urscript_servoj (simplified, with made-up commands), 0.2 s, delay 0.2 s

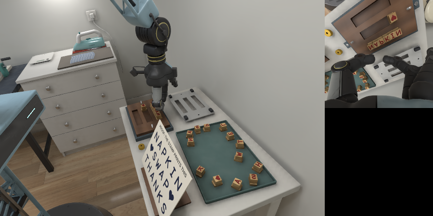R joints -5 35 23 116 -19 33 -32, 594 248 78, -1 4 -100, 31 95 4, 19, tips 0 -22 158, 30 124 157, 0 20 160, -30 124 157. Torso joints 487. Base. Camera 583 -401 502, 1 82 -57, 99 -9 -12
servoj([-0.0953, 0.6047, 0.3930, 2.0183, -0.3301, 0.5678, -0.5538])
rq_move(224)
set_thumb([0.000, -0.022, 0.158])
set_index([0.030, 0.124, 0.157])
set_middle([0.000, 0.020, 0.160])
set_ring([-0.030, 0.124, 0.157])
set_torso([0.487])
set_base([0.000, 0.000, 0.0000])

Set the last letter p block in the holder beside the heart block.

servoj([0.1403, 0.7087, 0.5896, 1.9018, -0.5033, 0.7010, -1.2306])
set_index([0.030, 0.125, 0.157])
set_ring([-0.030, 0.125, 0.157])
set_base([0.000, 0.000, -0.0003])
